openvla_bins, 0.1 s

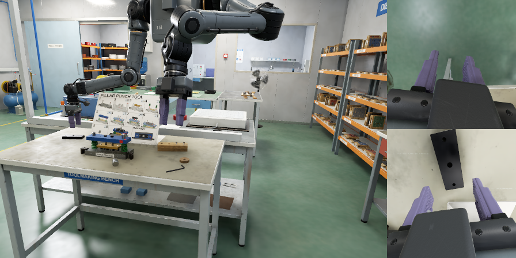R -709 -29 1476, -3 97 26, 1 -26 97, 66. L -63 -22 697, -8 100 -5, -91 -6 42, 42. Base. Camera 463, 2 -96 -26

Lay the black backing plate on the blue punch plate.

124 136 130 128 126 127 179 128 128 128 128 128 128 113 128 128 128
